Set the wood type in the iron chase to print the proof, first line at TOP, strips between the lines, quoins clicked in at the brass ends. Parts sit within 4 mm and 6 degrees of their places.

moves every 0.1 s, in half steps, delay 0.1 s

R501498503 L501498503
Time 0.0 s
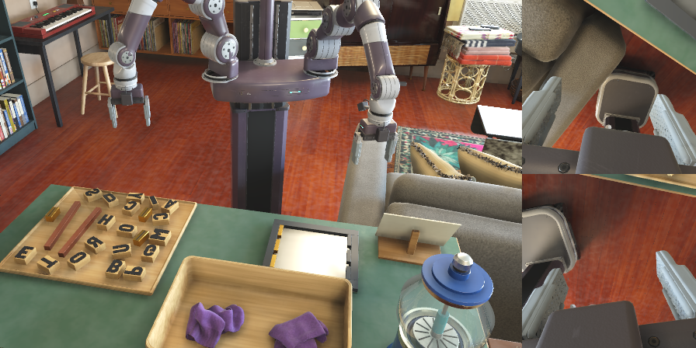C532 R396662585500600500402500482094e430552613 L585668544500600500402500482094e572567597

L510486492494500498500
L524464477485500498500
L532452468479500496500
L530452467479500496500
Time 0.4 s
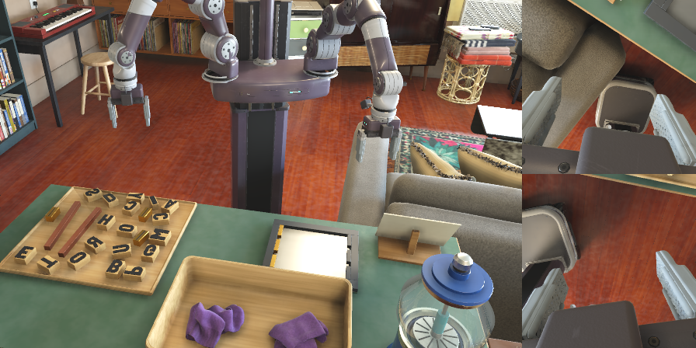C532 R396662585500600500402500482094e430552613 L589662540502600491402501482094e573564599

L521466478485500498500
R502498501 L511482490
hold
hold
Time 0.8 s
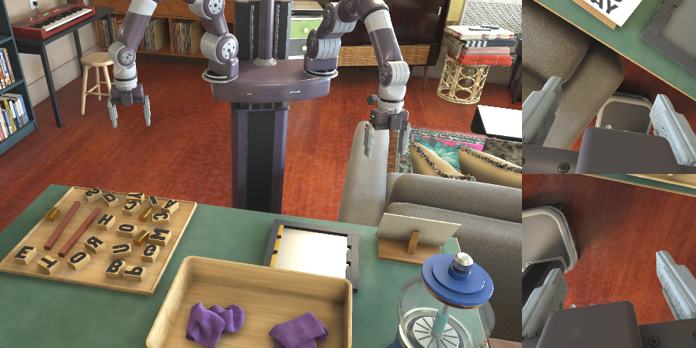C532 R396662585500600500402500482094e430552613 L592658536503599485402500482094e574562601

hold
hold
L502498504
L501498506
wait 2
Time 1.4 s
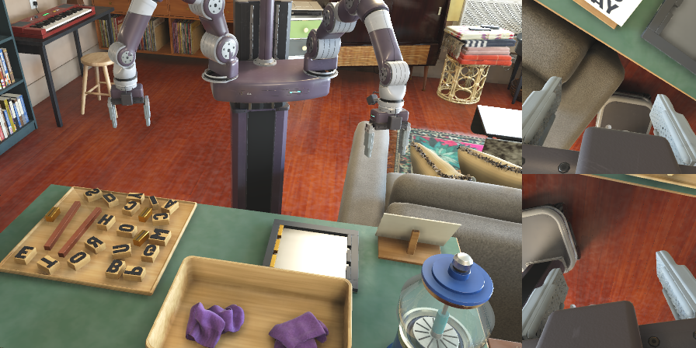C532 R396662585500600500402500482094e430552613 L592658537503599485402501482094e574562601

hold
B501499503
B503496513
L502498501 B507493525
B510489538
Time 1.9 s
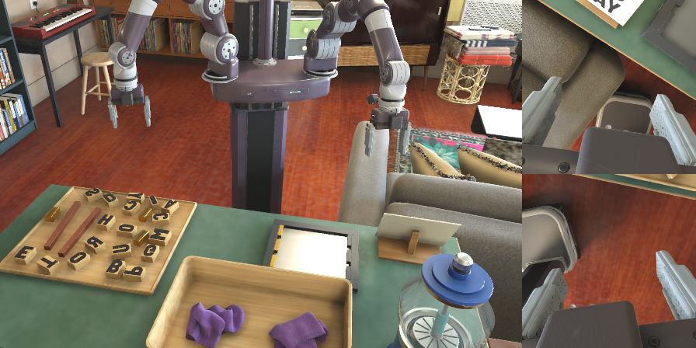C532 R396662583500600500402500481094e430552611 L594658538503599485402500481094e574562601

B514486549
B516484559
B519482567
B520480573
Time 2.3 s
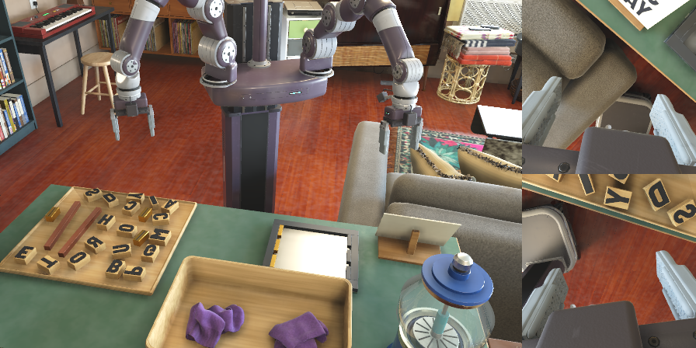C532 R404662562500600500405500467094e434552595 L606658544506599486405501467094e578562605

B522479577
B522478579
B522478578
B521479576
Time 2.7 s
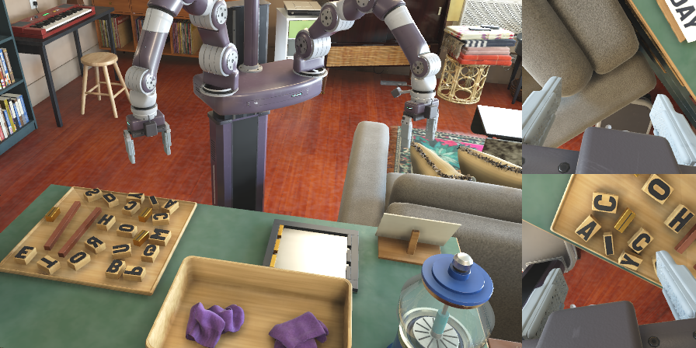C532 R424662531500600500415500447094e445552570 L624658558509599487415500447094e584562611

B520481571
B518483563
B515485555
B512488544
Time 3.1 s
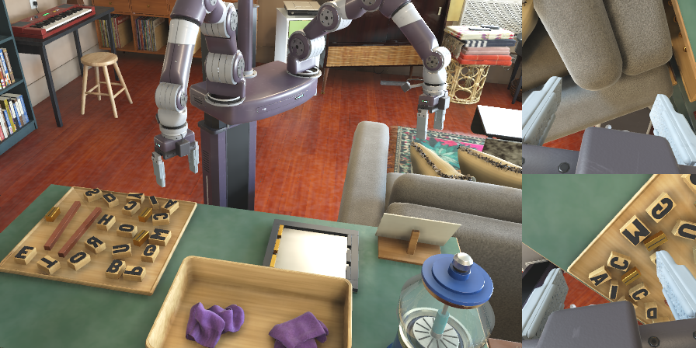C532 R448662506500600500428500431094e460552549 L638658574511599489428501431094e587562618

B508491532
B505495519
hold
hold
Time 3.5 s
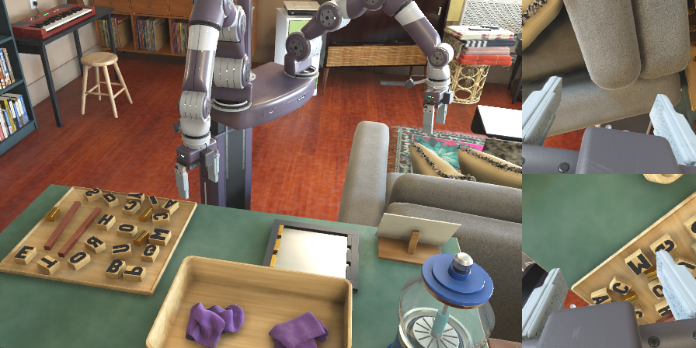C532 R461663496500600500435500424094e469552540 L643658583512599490435501424094e588562622

hold
hold
hold
R491488504500512500460
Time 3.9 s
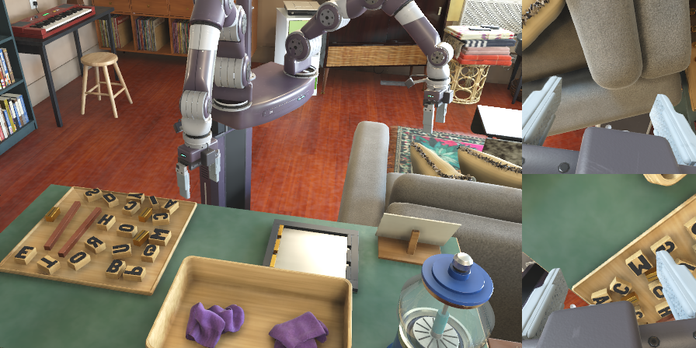C532 R461662496500600500435500424094e469552540 L643658584512599490435500424094e588562622

R480478509500528500460
R461476516500550500460
R448480519500568500478
R439484521500578500500
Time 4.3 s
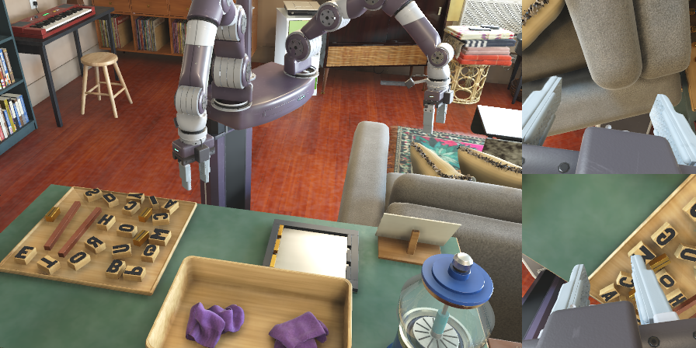C532 R455659498500600500417500444033e466550543 L643658584512599490435500424094e588562622

R438490522500582500500
R437492524502586501500
R436494523502586501500
R436496523501584503500
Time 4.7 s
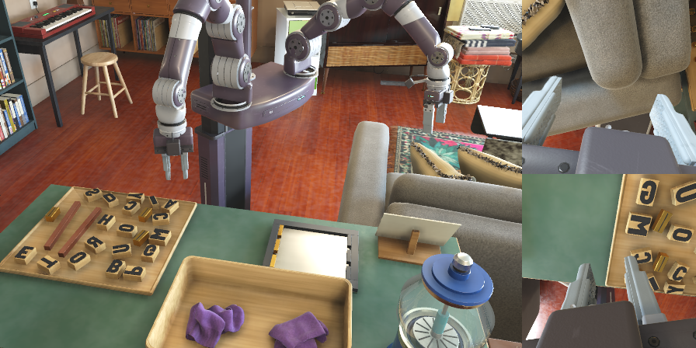C532 R444657502501600500400501493033e462549546 L643658584512599490435500424094e588562622

R436500523499584502500
R437500521500584500500
R437502521500586500500
R436504523502586501500
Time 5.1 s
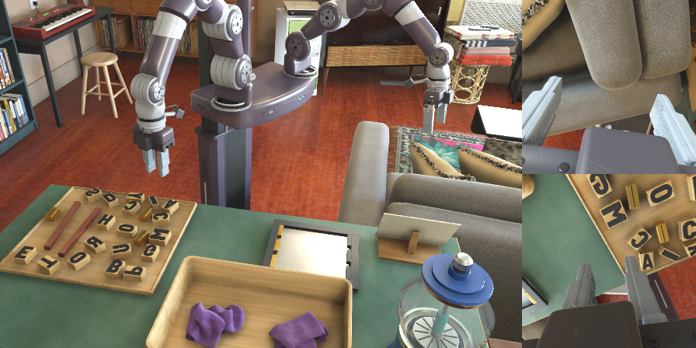C532 R429657506501600500420501560033e453550548 L643658584512599490435500424094e588562622

R436504523501584503500
R436506523501584503500
R437508521499584502500
R437510521500584500500
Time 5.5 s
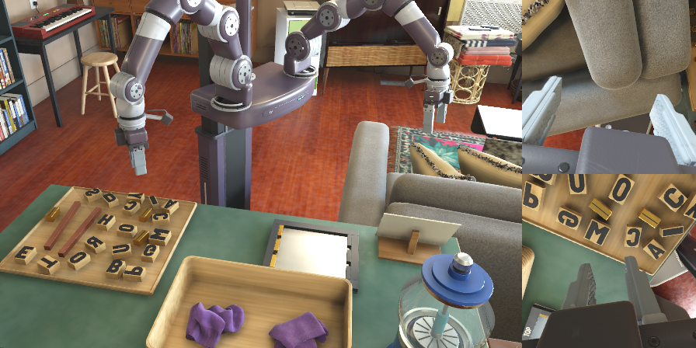C532 R417658510500600500463500593033e448552548 L643658584512599490435500424094e589562622

R436510523500584500500
R436514523502586501500
R436516523501586503500
R437518521501584503500
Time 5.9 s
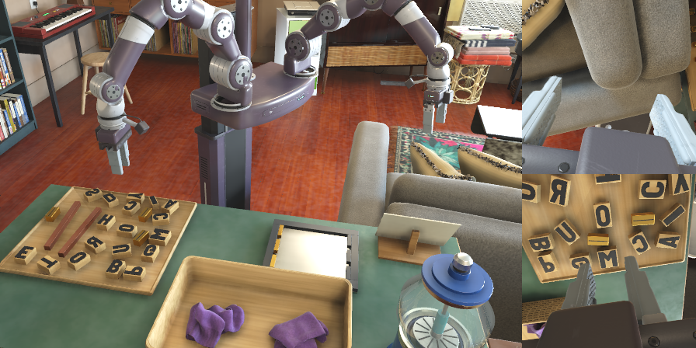C532 R404661514501600500525500597033e440556549 L643658584512599490435501424094e589562622

R438520522499584502500
R438526522500584500500
R437530521502584501500
R437536521501584503500
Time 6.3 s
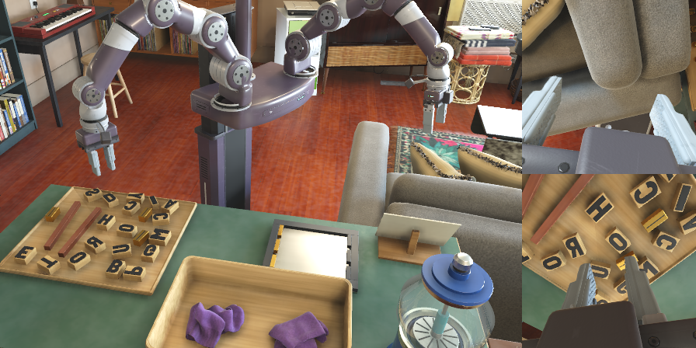C532 R390666519501600500577499564033e431562550 L643658584512599490435501424094e589562622

R438544522501584503500
R444552521499576502500
R450560518499568502500
R463564514501550503500
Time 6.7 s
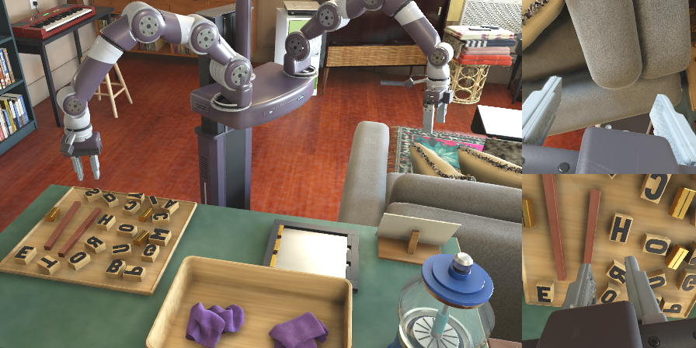C532 R377675523501600500600499509033e421572550 L643658584512599490435501424094e589562622

R476564508501532503500
R488550504499516502500
R498532503499506502500
R502516501
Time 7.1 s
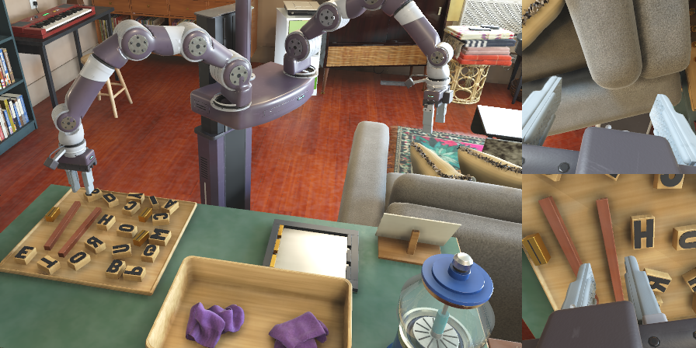C532 R371688525501600500598499481033e415583549 L643658584512599490435501424094e589562622

hold
hold
hold
hold
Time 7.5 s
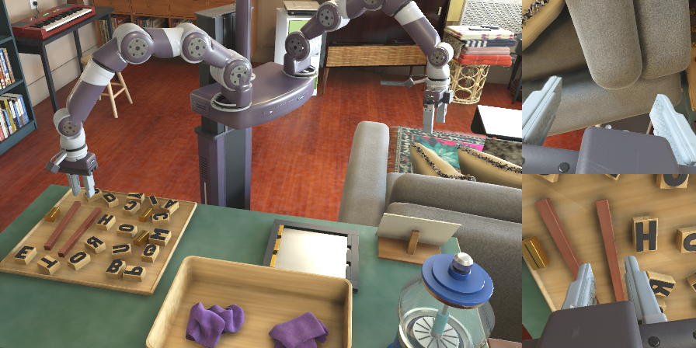C532 R371690525500600500598500481033e415585549 L643658584512599490435501424094e589562622

hold
R501496503
hold
R501496503
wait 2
R502516501500500500496
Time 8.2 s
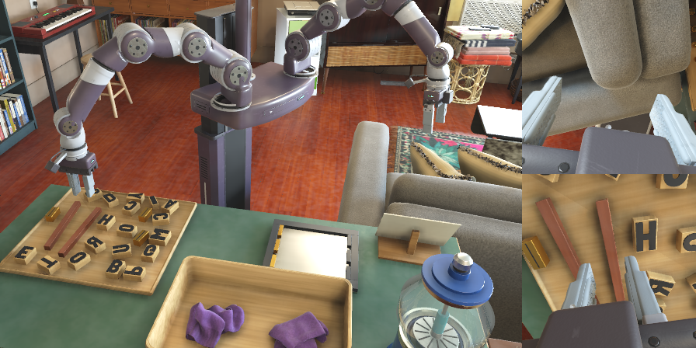C532 R371689525500600500598500481033e415584549 L643658584512599490435501424094e589562622

R502536501
R500556500
R500568500
R502572501
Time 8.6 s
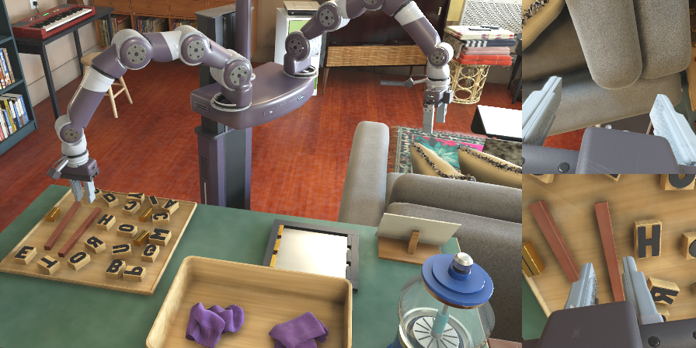C532 R371697525500600500598500481029e413590548 L643658584512599490435501424094e588562622

R501566503499502502500
R501554503
R501538503
R502520501
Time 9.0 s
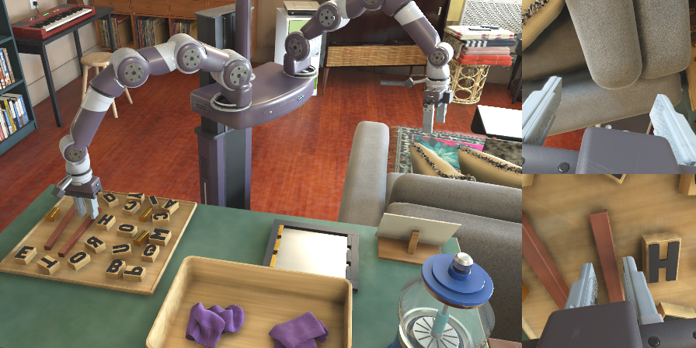C532 R371711525501600500598500480029e411601547 L643658584512599490435501424094e589562622

R502508501500500500479
hold
hold
hold
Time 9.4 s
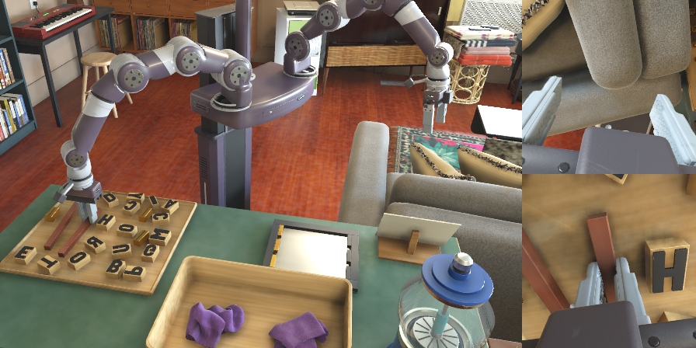C532 R371714525500600500598500480016e411604546 L643658584512599490435501424094e589562622

R501496503
R501476503
R504454500500498500500
R520434494500494500500
R545428489500486500500
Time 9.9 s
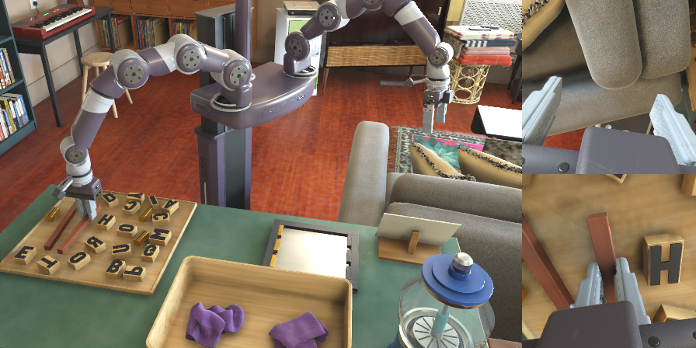C532 R372709525500600500598500481016e411600547 L643658584512599491435501424094e589562622

R576434477500478500500
R602446470501470498500
R618460468501464498500
R623468467501462498500
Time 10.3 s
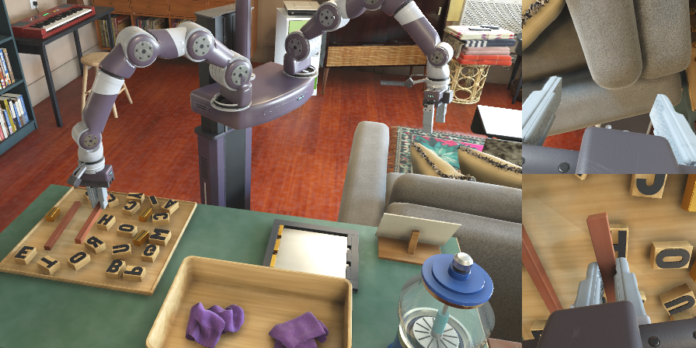C532 R386696520499600500600501495016e420583544 L643658584512599490435501424094e589562622

R625476468499464497500
R625480468499464497500
R626484469499462497500
R627488472499462497500
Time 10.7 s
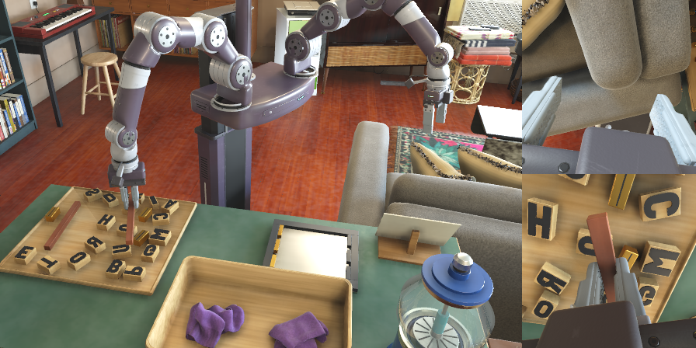C532 R415691512499600500597501526016e439572536 L643658584512599491435501424094e588562622

R627490472499464497500
R627492472499464497500
R629494473499462497500
R628496475499462497500
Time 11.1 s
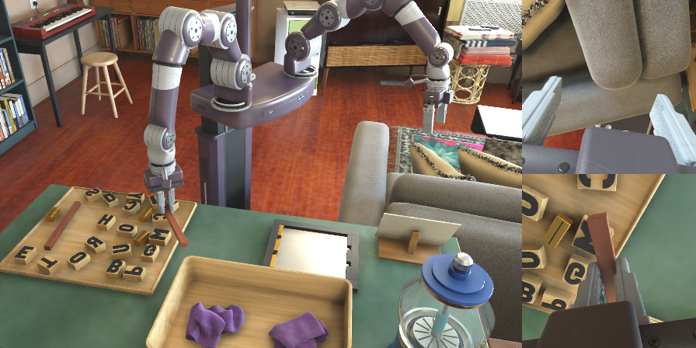C532 R438689506499600500588501547016e452569532 L643658583512599491435501424094e588562622

R628498475499462497500
R628500475499462497500
R628504477499462497500
R628506477500464496500
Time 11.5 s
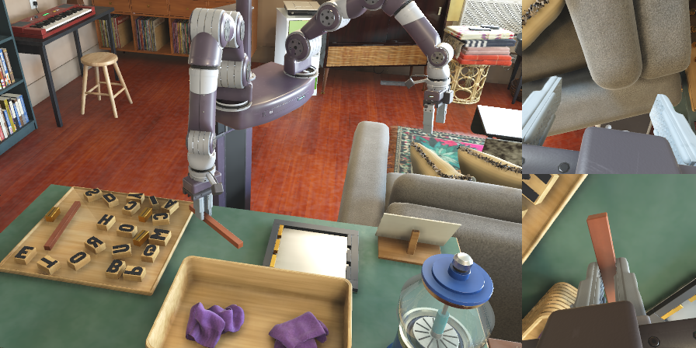C532 R468689499498600500569501572016e474568526 L643658584512599491435501424094e588562622

R630508478500462496500
R629510480499462497500
R628516482499462497500
R626520481499464497500
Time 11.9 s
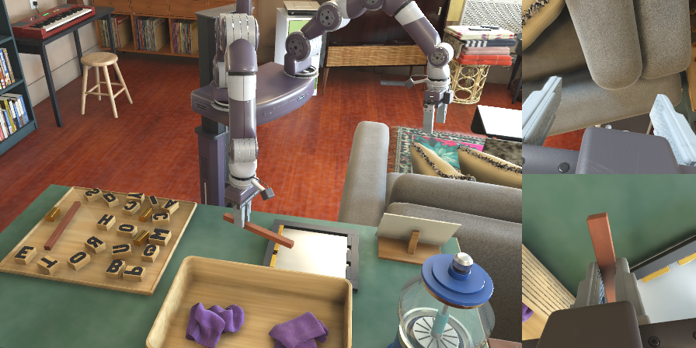C532 R495691494499600500547500588016e492573524 L643658584512599491435501424094e588562622

R621526482499466497500
R610534484499468497500
R586540488499474497500
R559544493499482497500
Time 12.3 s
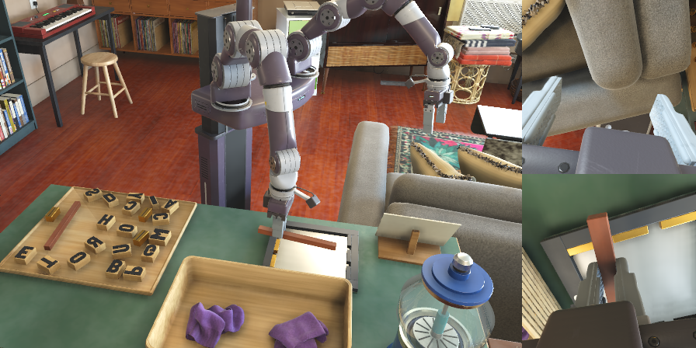C532 R517697491499600501528500596016e504579523 L643658584512599491435501424094e588562622

R530538498499490497500
R511528502
R501514503
R499504502498500499500
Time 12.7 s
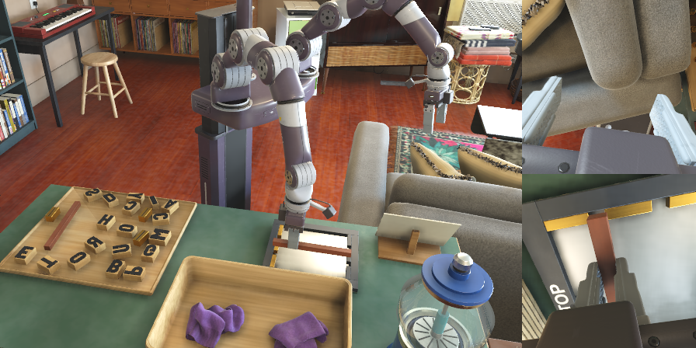C532 R525705490500600501519499598016e509588521 L643658584512599490435501424094e588562622

hold
hold
R504512498516500494500
R508524495532500487500
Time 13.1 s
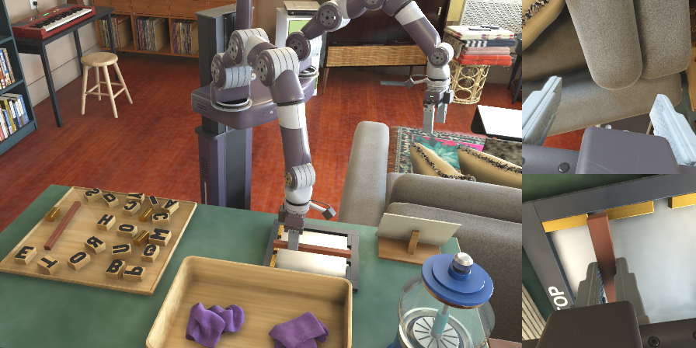C532 R525705490500600500519500598016e509588521 L643658584512599490435501424094e588562622

R508524495527500487500
R502516497516498489500
R494508498508498495500
R488504500503498502500
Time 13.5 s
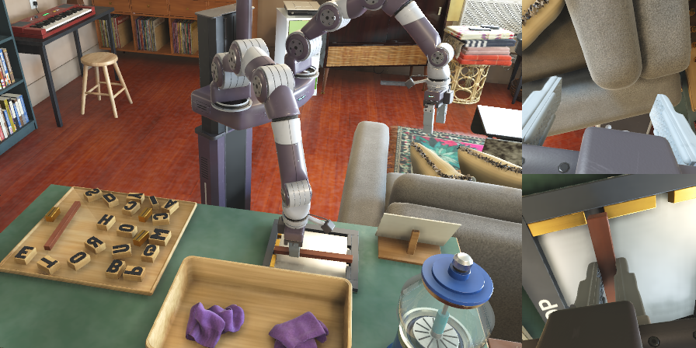C532 R526710488507598518518481597016e506597516 L643658583512599491435501424094e588562622

R492502502501498506500
R497502501498498506500
R498502499497500505500
R498502499493502503500
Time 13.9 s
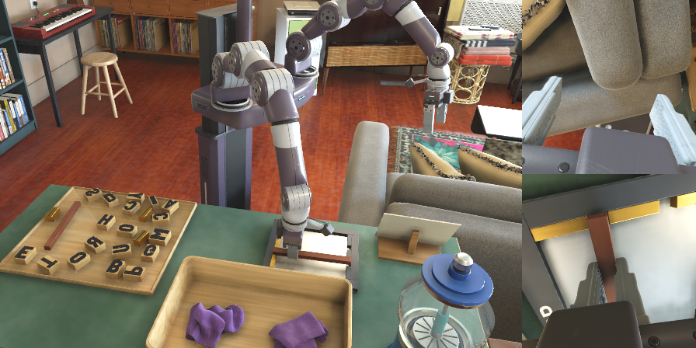C532 R525711488505598520518480596016e507599515 L644658584512599490435500424094e588562622

R498506499481502504500
R499508502470500507500
R499508502473500504500
R499508502483500504500
